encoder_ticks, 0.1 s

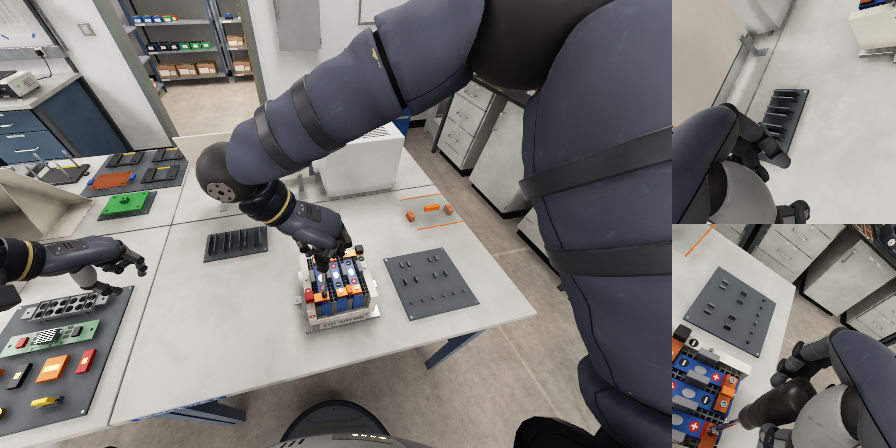R joints 128 -10 -119 96 125 -94 172, 398 11 304, 0 0 -100, 4 -100 0, 31, tips 15 24 124, 24 70 125, 6 70 125, -10 43 56, -22 42 51. L joints 110 105 -112 122 97 -56 -21, 389 401 242, 0 0 -100, -82 57 0, 19, tips 15 -23 125, 16 -70 125, 6 -43 74, -10 -40 66, -21 -39 59. Torso joints 864. Base. Camera 129 -3 674, 67 -4 -74, -5 -100 0
3501,1937,692,3136,3472,974,4007,31,15,24,124,24,70,125,6,70,125,-10,43,56,-22,42,51,3305,3239,776,3432,3152,1414,1809,19,15,-23,125,16,-70,125,6,-43,74,-10,-40,66,-21,-39,59,864,0,0,2048

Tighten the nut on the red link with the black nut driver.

3430,2001,791,3230,3283,923,3921,42,15,17,124,24,76,125,6,76,125,-10,42,58,-22,41,52,3305,3239,776,3434,3151,1414,1812,19,16,-23,125,15,-70,125,6,-44,74,-10,-40,66,-21,-39,59,864,0,0,2048
